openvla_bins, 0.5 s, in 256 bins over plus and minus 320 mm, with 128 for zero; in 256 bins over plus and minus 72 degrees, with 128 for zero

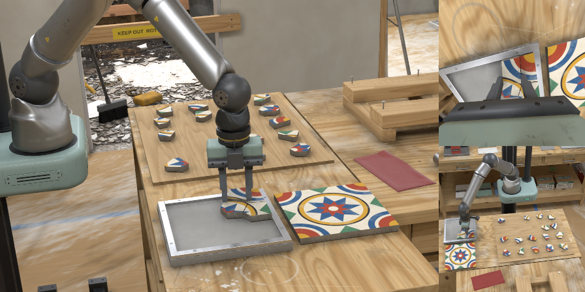R 36 102 1524, 5 92 38, 100 -5 -1, 39. Base. Camera 723, -5 -92 -38

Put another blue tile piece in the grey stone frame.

128 128 128 128 128 128 124 128 128 128
